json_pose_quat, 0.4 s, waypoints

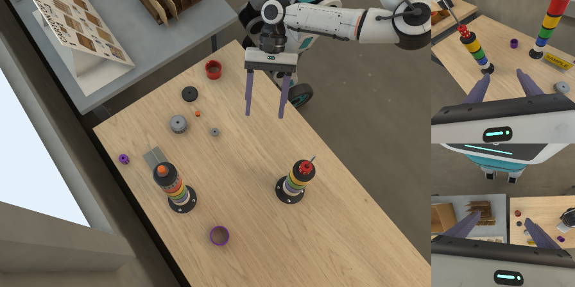R 300 53 482, 0 0 -100, 0 100 0, 128. L 380 497 220, 37 61 -70, 86 -51 0, 78. Base. Camera 632 824 1132, -10 -31 -94, -91 41 -4
{"right": {"position": [0.300, 0.053, 0.482], "rotation": [0.000, 0.000, 1.000, 0.000], "gripper": 0.128}, "left": {"position": [0.380, 0.497, 0.220], "rotation": [0.190, -0.803, -0.455, -0.337], "gripper": 0.078}, "base": [0.000, 0.000, 0.000]}

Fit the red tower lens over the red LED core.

{"left": {"position": [0.399, 0.359, 0.158], "rotation": [0.154, -0.846, -0.370, -0.352]}}
